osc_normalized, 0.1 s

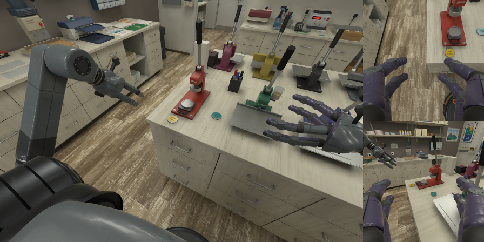R 571 -92 1137, 36 91 -18, 93 -37 1, 151, tips 22 -87 176, 22 87 176, -22 87 176, -22 -87 176. L 475 489 1079, 60 11 -79, 1 -99 -13, 86, tips 22 57 176, 22 -48 176, -22 -48 176, -22 48 176. Camera 121 38 1457, 61 33 -72, 47 -88 0

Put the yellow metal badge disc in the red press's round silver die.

[0.000, 0.000, 0.000, 0.000, 0.000, 0.000, -1.00, 0.000, 0.000, 0.000, 0.000, 0.000, 0.000, 0.000, 0.000, 0.000, 0.000, 0.000, 0.000, 0.050, -0.054, -0.053, 0.022, 0.108, 0.020, 0.05, 0.000, -0.018, 0.000, 0.000, -0.020, 0.000, 0.000, -0.020, 0.000, 0.000, 0.020, 0.000]
